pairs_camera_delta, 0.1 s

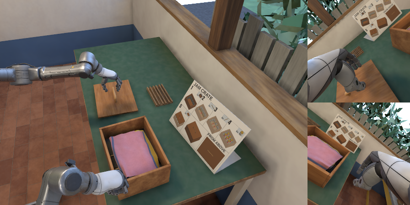R -130 315 821, 11 69 72, 92 -34 19, 9, tips 16 32 135, 16 69 136, 7 47 80, -11 43 71. L -248 -78 1345, -2 73 68, -96 18 -22, 50, tips 13 -18 134, 25 -83 136, 6 -84 136, -11 -84 131. Base. Camera 1046, 2 -73 -68

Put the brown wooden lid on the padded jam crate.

R: position x=+0 y=+0 z=+0 rotation rx=+0.1 ry=+0.0 rz=+0.0 grip=-1 thumb thumb_x=+0 thumb_y=+1 thumb_z=-1 index index_x=+0 index_y=+0 index_z=+0 middle middle_x=+0 middle_y=+0 middle_z=+0 ring ring_x=+0 ring_y=+0 ring_z=+0 | L: position x=-6 y=-21 z=+40 rotation rx=+0.0 ry=-0.1 rz=+0.1 grip=+1 thumb thumb_x=+0 thumb_y=+1 thumb_z=+0 index index_x=+0 index_y=+0 index_z=+0 middle middle_x=+0 middle_y=+1 middle_z=+0 ring ring_x=+0 ring_y=+1 ring_z=+0 | base forward=+0 left=+0 turn_left=+0.0
